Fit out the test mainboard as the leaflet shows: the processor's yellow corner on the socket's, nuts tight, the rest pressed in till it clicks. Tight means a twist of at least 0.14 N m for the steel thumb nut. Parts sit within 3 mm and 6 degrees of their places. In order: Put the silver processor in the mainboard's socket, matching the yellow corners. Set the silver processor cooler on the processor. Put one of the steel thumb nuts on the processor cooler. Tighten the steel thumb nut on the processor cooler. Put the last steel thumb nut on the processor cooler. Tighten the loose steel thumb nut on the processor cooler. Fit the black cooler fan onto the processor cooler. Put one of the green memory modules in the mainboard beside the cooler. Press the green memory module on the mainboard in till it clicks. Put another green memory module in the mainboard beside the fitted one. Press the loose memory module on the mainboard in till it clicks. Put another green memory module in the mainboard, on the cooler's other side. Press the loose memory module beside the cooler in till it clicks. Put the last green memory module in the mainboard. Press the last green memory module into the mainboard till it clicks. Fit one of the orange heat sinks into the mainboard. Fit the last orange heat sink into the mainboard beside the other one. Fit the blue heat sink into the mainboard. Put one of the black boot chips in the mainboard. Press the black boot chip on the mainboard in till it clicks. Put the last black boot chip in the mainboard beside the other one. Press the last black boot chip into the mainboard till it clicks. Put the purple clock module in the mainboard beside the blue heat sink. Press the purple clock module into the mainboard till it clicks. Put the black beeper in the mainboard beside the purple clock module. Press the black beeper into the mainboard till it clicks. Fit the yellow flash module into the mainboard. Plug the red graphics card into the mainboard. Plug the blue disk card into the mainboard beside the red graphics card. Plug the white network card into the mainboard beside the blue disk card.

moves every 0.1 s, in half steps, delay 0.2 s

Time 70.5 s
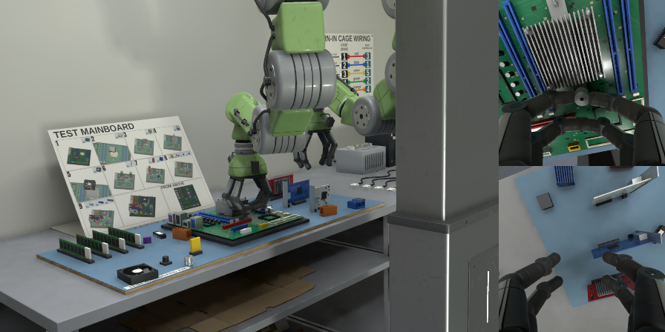C509 R546570676500600500412500452056t519464646i518536647m482536647r482464647e578531610 L498589613500600500588500547012t518513630i518486630m482495629r482505629e515530538

L500500497500496500500t500501500i500499500m500499500r500501500
L501500499501494499500t500502500i500498500m500498499r500501499
L503500500501486499500t500502500i500497500m500498499r500502499
L503500500500472500500t500506500i500494500m500493500r500507500
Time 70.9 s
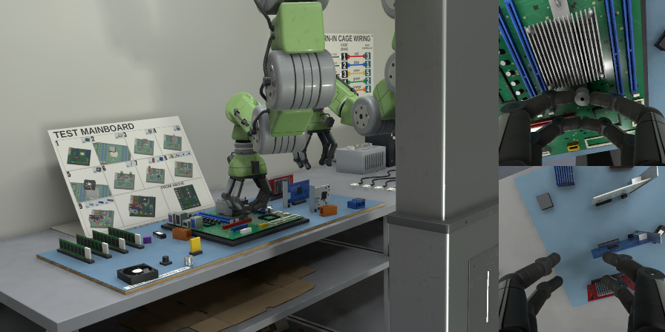C509 R546570676500600500412500452056t519464646i518536647m482536647r482464647e578531610 L498589613500600500587500549014t518515630i518485631m482493630r482507630e515530538

L506498503500448500500t500507501i500493500m500488501r500512501
L509498505500432500500t500504500i500496499
L509498505500436500500t501500500i500500499r500507501
L506500503500452500500
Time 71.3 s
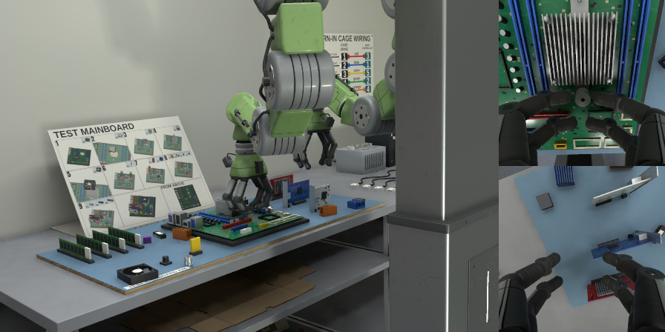C509 R546570676500600500412500452056t519464646i518536647m482536647r482464647e578531610 L499589614500600500570500571027t518521631i518479631m482485630r482515630e515531539

L501498501501472501500i500501500m500498500
Lm500499500
Lr500501500
hold
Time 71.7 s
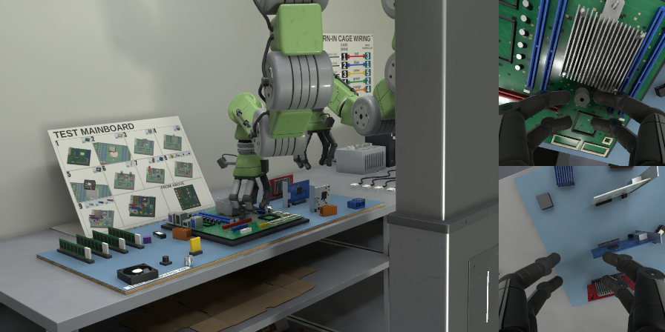C509 R546570676500600500412500452056t519464646i518536647m482536647r482464647e578531610 L500589615500600500546500589025t519521630i518479630m482480630r482519630e515531540

hold
hold
hold
L499500499
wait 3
Lt500495500i500505500m500505500r500495500
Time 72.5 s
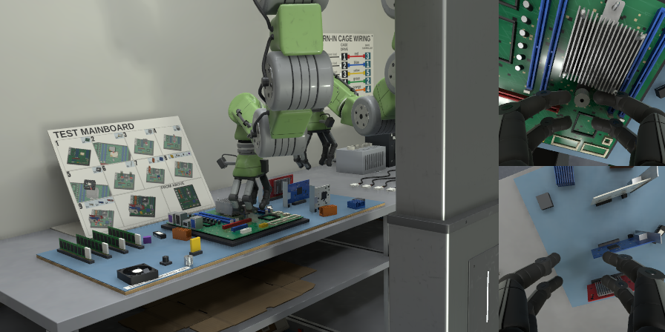C509 R546570676500600500412500452056t519464646i518536647m482536647r482464647e578531610 L500589615500600500547500588025t519520630i518479630m482480630r482520630e515531540

hold
Li500505500m500505500r500495500
Lt500497500i500505500m500505500r500495500
Li500502500m500505500r500495500
L501498499t500502500i500499500m500505500r500495500
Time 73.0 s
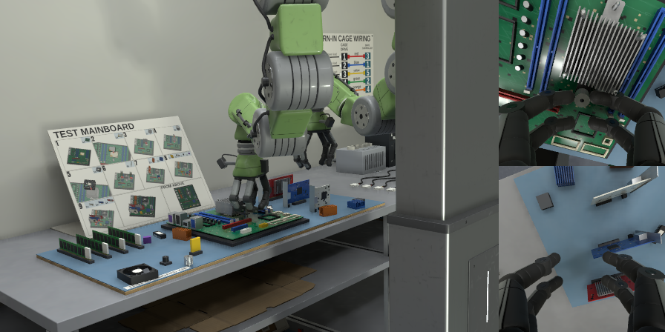C509 R546570676500600500412500452056t519464646i518536647m482536647r482464647e578531610 L500589615500600500547500588016t519516630i518484630m482485630r482515630e515531540

Lm500505500r500495500
Lm500505500r500495500
Lm500505500r500495500
Lm500505500r500495500
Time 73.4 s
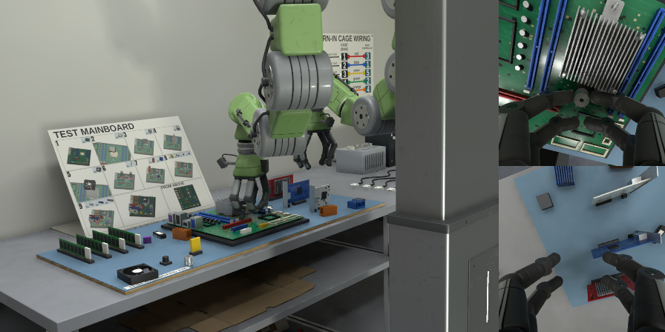C509 R546570676500600500412500452056t519464646i518536647m482536647r482464647e578531610 L500589615500600500547500588018t519517631i518483631m482491631r482510631e515531540

Lt500492496i500511494m500509494r500491494
Lt500485491i500521487m500518485r500482485
Lt500481488i500527481m500524478r500476478
Lt499483490r500477480
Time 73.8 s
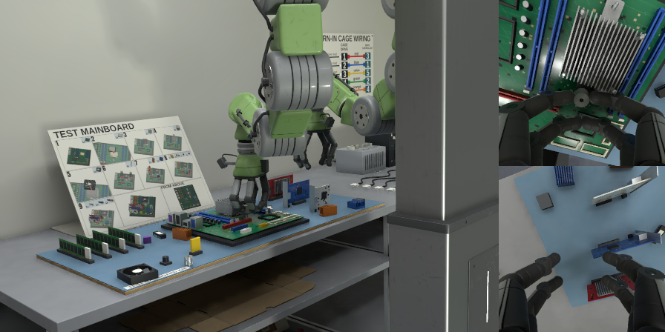C509 R546570676500600500412500452056t519464646i518536647m482536647r482464647e578531610 L500589615500600500547500588013t519514629i518485630m482494630r482506630e515531540

L500498497500504500500t499482489i500527481m500524481r500476481
L501498496500510500500
L500498494500520500500
L500498492500530500500i500528480
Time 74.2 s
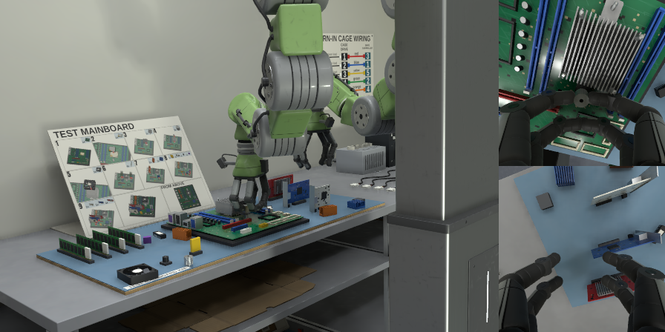C509 R546570676500600500412500452056t519464646i518536647m482536647r482464647e578531610 L500589616500600500548500588012t518513630i518485630m482495629r482505629e515531540

L498498493500530500500
hold
hold
hold
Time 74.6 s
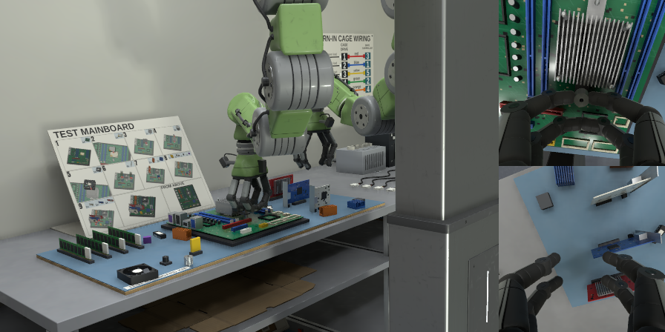C509 R546570676500600500412500452056t519464646i518536647m482536647r482464647e578531610 L499589615500600500563500578012t518513630i518485630m482495629r482505629e515531539

L497498494500524500500
L497498492500542500500
L497498494500534500500
L498498496
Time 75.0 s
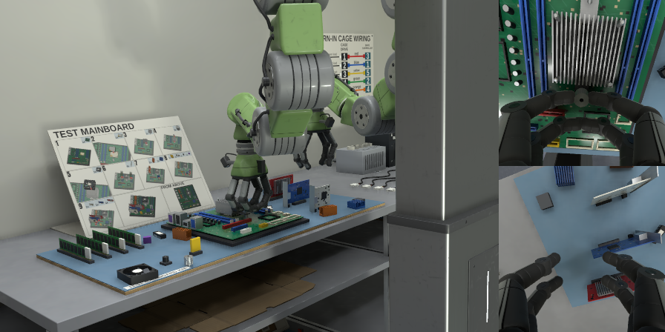C509 R546570676500600500412500452056t519464646i518536647m482536647r482464647e578531610 L499589614500600499571500571012t518513630i518485630m482495629r482505629e515531539

hold
hold
L497498497503522500500
L494498494503542500500
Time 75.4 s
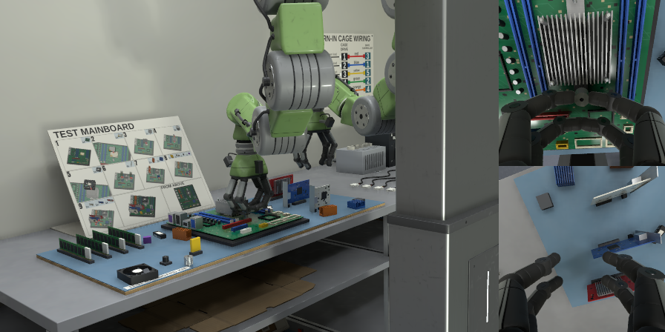C509 R546570676500600500412500452056t519464646i518536647m482536647r482464647e578531610 L499589614500600499577501563011t518513630i518486630m482495629r482505629e515530539

L496498496500534500500
L497498497500514500500
hold
hold
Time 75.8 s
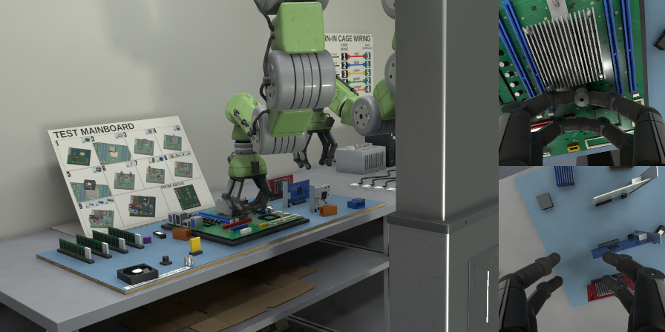C509 R546570676500600500412500452056t519464646i518536647m482536647r482464647e578531610 L498589614500600500588500547011t518513630i518486630m482495629r482505629e515530538

L500500497500500500500t500486490i499521486m500519486r500481486
L500500497500498500500t500495497i500508496m500507496r500493496
L500500497500496500500t500501500i500500501m500500501r500500501
L501500499500494500500t500502500i500499500m500499500r500501500
L501500499500486500500t500502500i500498500m500499500r500502500
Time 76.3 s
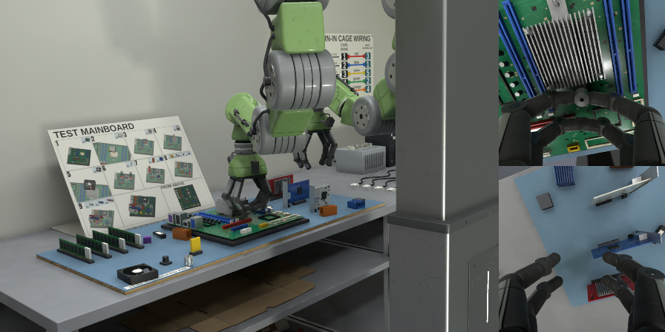C509 R546570676500600500412500452056t519464646i518536647m482536647r482464647e578531610 L498589614500600500588500548011t518513630i518486630m482495629r482505629e515530538

L504498498500472500500t500502500i500498500m500498499r500502499
L507498501500450500500t500505500i500494500m500493500r500506500
L509498505500432500500t500508500i500493500m500488500r500511500
L507500507500436500500t500504500i500496500m500489501r500511501
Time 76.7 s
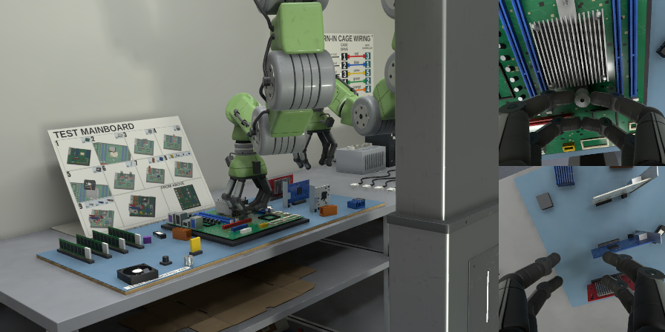C509 R546570676500600500412500452056t519464646i518536647m482536647r482464647e578531610 L498589614500600500581500558016t518516630i518484631m482493630r482508630e515530538

L504498504500452500500i500499500
L503498500500474500500t500498500i500502500
hold
Li500501500m500499500
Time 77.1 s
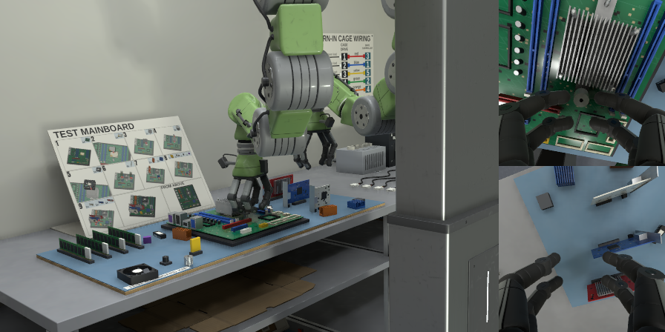C509 R546570676500600500412500452056t519464646i518536647m482536647r482464647e578531610 L500589615500600499551501586027t518522630i518478631m482481630r482519630e515531540

hold
Lt500497500i500503500m500503500r500498500
Lt500495500i500505500m500505500r500495500
Li500505500
Lt500497500i500505500m500505500r500495500
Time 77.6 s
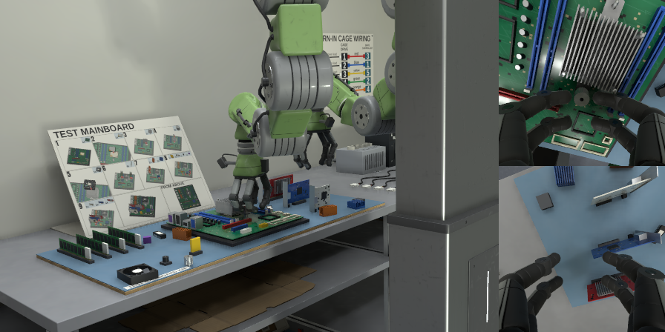C509 R546570676500600500412500452056t519464646i518536647m482536647r482464647e578531610 L500589615500600499547501588023t518520630i518480631m482480630r482519630e515531540

Lt500497500i500500499m500505500r500495500
Lt500502500i500500499m500505500
Lm500505500r500495500
Lm500505500r500495500
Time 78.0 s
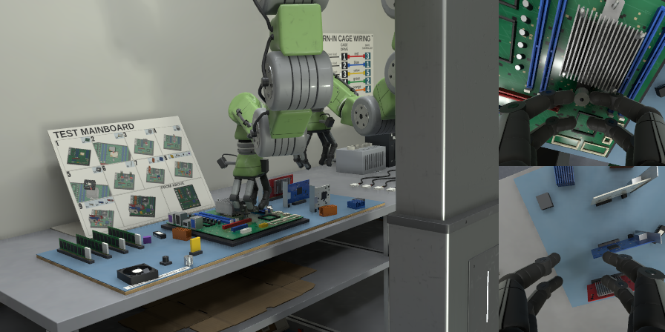C509 R546570676500600500412500452056t519464646i518536647m482536647r482464647e578531610 L500589615500600499547501588015t518515631i518484631m482487631r482514630e515531540

Lm500505500r500495500
Lm500505500r500495500
Lt500495499i500505498m500504498r500496498
Lt500488494i500516491m500514490r500486490
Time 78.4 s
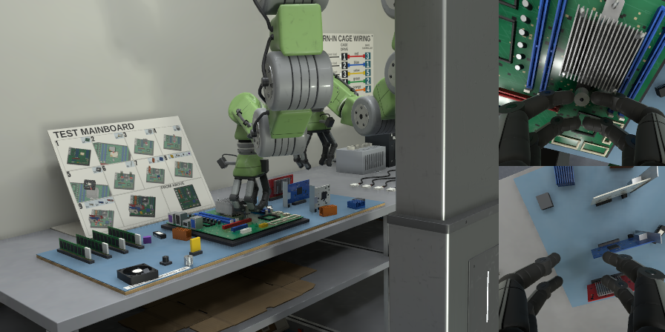C509 R546570676500600500412500452056t519464646i518536647m482536647r482464647e578531610 L500589615500600499547501588018t518517631i518483630m482492631r482508630e515531540

Lt500482490i500524484m500522481r500478482
Lt500483488i500526481m500524479r500477480
Lt501482488i500527481m500525480r500476481
L500498497501506501500t501482488
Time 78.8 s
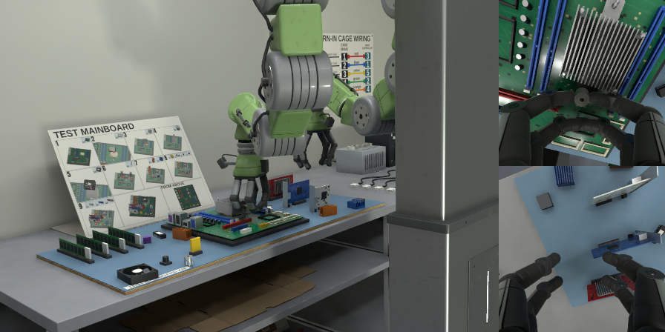C509 R546570676500600500412500452056t519464646i518536647m482536647r482464647e578531610 L500589615500600499547501588012t518514630i518485630m482495629r482505629e515531540

L498498496503514500500
L497498494501526499500
L497498494500532500500
L497500494500524500500
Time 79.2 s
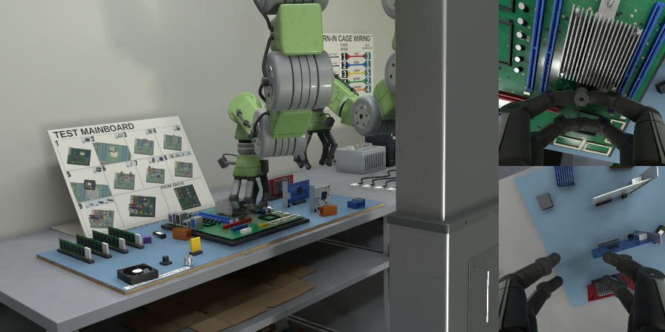C509 R546570676500600500412500452056t519464646i518536647m482536647r482464647e578531610 L500589615500600500553500585012t519513630i518485630m482495629r482506629e515531539

hold
L499498499
hold
L499498499501504501500
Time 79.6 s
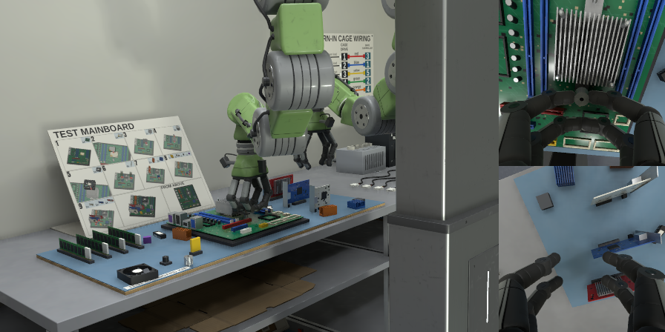C509 R546570676500600500412500452056t519464646i518536647m482536647r482464647e578531610 L499589615500600500563500577012t519513630i518485630m482495629r482506629e515531539

L496498496501522501500
L494498494500538500500
L496498496500532500500
hold
hold
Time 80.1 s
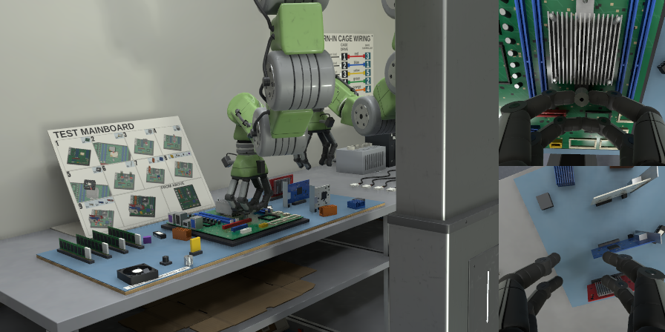C509 R546570676500600500412500452056t519464646i518536647m482536647r482464647e578531610 L499589614500600500573500568012t519513630i518485630m482495629r482506629e515531539

hold
L497498494500522500500
L494498494500542500500
L496498496500534500500
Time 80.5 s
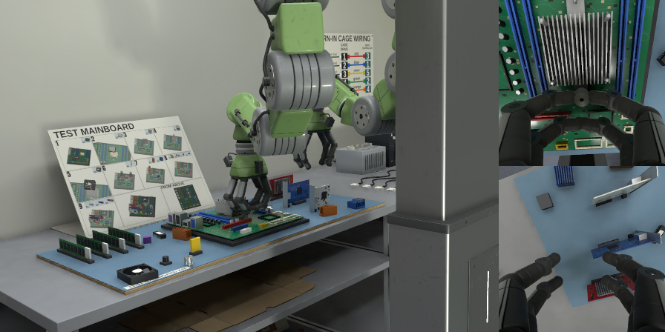C509 R546570676500600500412500452056t519464646i518536647m482536647r482464647e578531610 L499589614500600500577500563011t519513630i518486630m482495629r482506629e515531539

hold
hold
hold
Lt499490494i501515492m500514491r500486491
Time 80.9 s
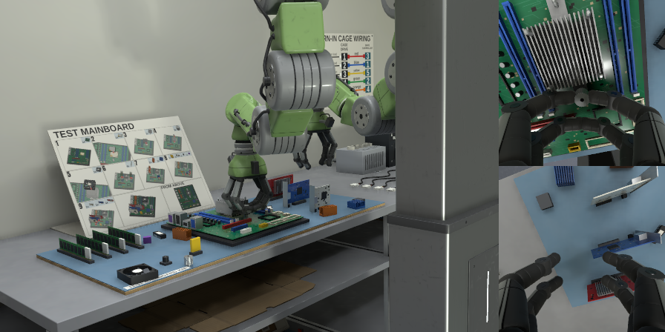C509 R546570676500600500412500452056t519464646i518536647m482536647r482464647e578531610 L498589614500600500588500547011t519513630i518486630m482495629r482506629e515530538

Lt500501500i500501500m500501500r500499500
Li500499500m500499500r500501500
Lt500502500i500498500m500499500r500501500
Lt500502499m500499499r500501499
Lt500503499i500498499m500498499r500502499
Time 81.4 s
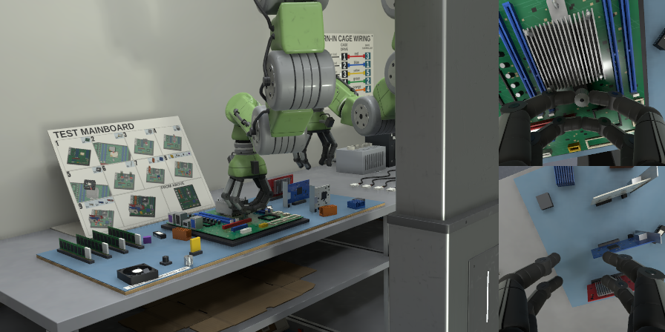C509 R546570676500600500412500452056t519464646i518536647m482536647r482464647e578531610 L498589614500600500588500547014t519514631i518485631m482494630r482507630e515530538

Lt500507500i500492500m500488500r500512500
Lt500508501i500488500m500485501r500514501
Lt499505500i500492500m500487501r500512501
Li500498500r500507501
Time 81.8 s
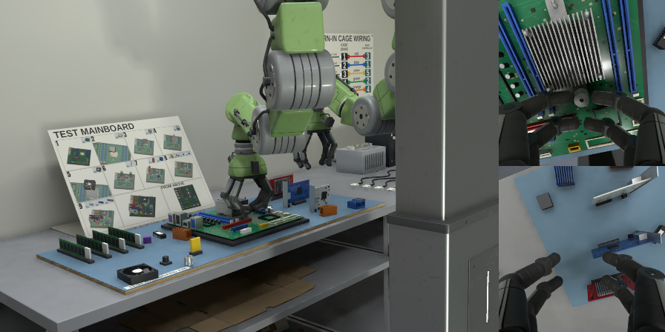C509 R546570676500600500412500452056t519464646i518536647m482536647r482464647e578531610 L498589614500600500588500547024t519520630i518480630m482487630r482513629e515530538

Li500503500
hold
Lm500499500
hold
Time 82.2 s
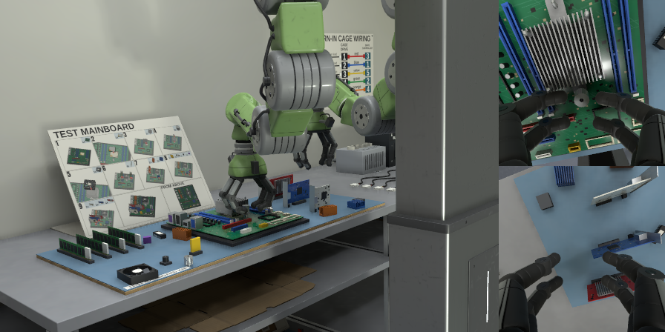C509 R546570676500600500412500452056t519464646i518536647m482536647r482464647e578531610 L498589614500600500588500547032t518523630i518476630m482478631r482523630e515530538

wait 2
L500498497
hold
L500490497
L500480497
L498472490500496500500
L492470479500488500500
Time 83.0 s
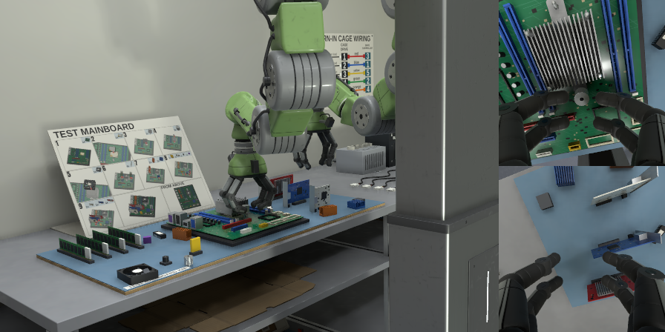C509 R546570676500600500412500452056t519464646i518536647m482536647r482464647e578531610 L498588614500600500588500547030t518523630i518477630m482477631r482523630e515530538

L482476458500472500500
L472486434500452500500
L466494420500434500500
L464498416500424500500
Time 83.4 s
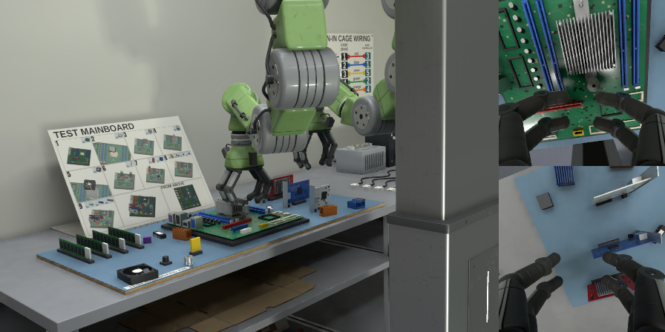C509 R546570676500600500412500452056t519464646i518536647m482536647r482464647e578531610 L495583608500600500581500559030t518523630i518477630m482477631r482523630e515529535

L466500420499418499500
L469500426499416499500
L470500430497416500500
L472502431497416500500
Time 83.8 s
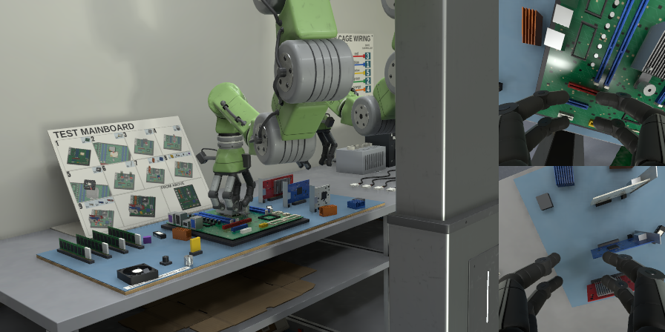C509 R546570676500600500412500452056t519464646i518536647m482536647r482464647e578531610 L488582592500600501539499592030t518523630i518477630m482477631r482523630e517532522

L470502433497416500500
L472500431499416501500
L473500433499418501500
L473500433500418500500
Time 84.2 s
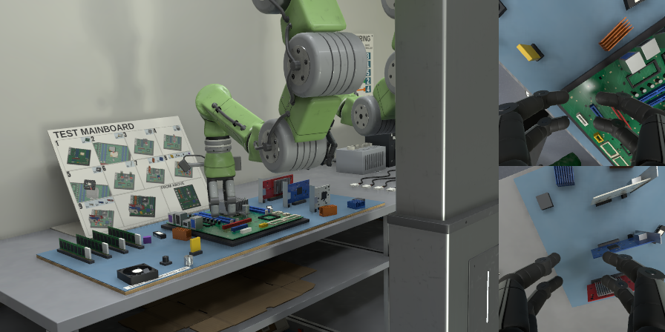C509 R546570676500600500412500452056t519464646i518536647m482536647r482464647e578531610 L482582578500600500480500598030t518523630i518477630m482477631r482523630e520534513

L470500433499418499500
L469500431497418500500
L469502426497418500500
L467506421500418500500
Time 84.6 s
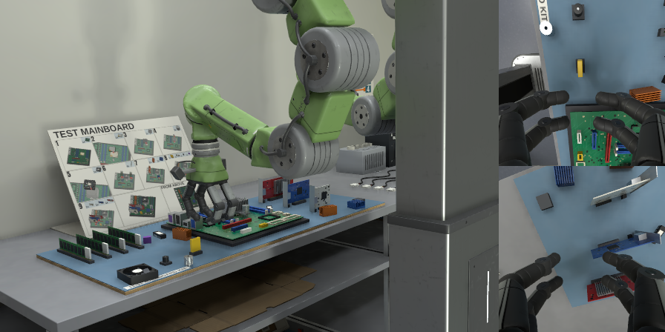C509 R546570676500600500412500452056t519464646i518536647m482536647r482464647e578531610 L476582564500600501428500570030t518523630i518477630m482477631r482523630e524536507

L467516421500424500500
L472528431497436500500
L479536450497452500500
L490538473499468501500
